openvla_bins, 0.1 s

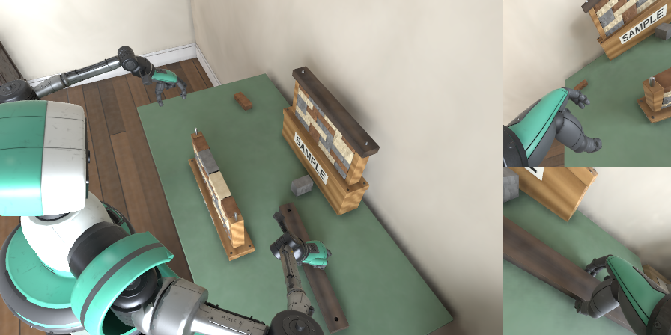R 184 294 1071, 0 63 78, 96 -22 18, 52, tips 15 15 124, 24 82 126, 6 82 126, -10 40 66, -21 39 60. L -290 -251 1232, 0 63 77, -85 41 -33, 71, tips 15 -4 124, 24 -90 126, 7 -90 126, -10 -40 66, -22 -39 60. Base. Camera 1837, 0 -63 -78

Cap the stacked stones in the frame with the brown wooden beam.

128 127 127 128 128 128 95 128 140 126 127 122 128 128 122 126 128 128 127 128 128 128 128 128 128 128 128 128 189 128 128 128 128 128 128 128 128 128 128 128 128 128 128 128 128 128 128
